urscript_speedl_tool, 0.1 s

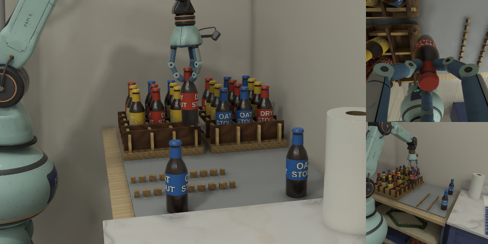R 9 252 1499, 3 100 -4, -35 -3 -94, 19, tips 0 -16 145, 15 10 145, -16 9 145. Base. Camera 511, -1 25 97, 100 3 0

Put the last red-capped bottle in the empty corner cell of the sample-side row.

speedl(in_tool([-0.128, -0.162, -0.017, 0.00, 0.00, 0.00]), a=5)
rq_move(222)
set_thumb([0.000, 0.000, 0.000])
set_index([0.000, 0.000, 0.000])
set_middle([0.000, 0.000, 0.000])
set_base([0.000, 0.000, 0.00])
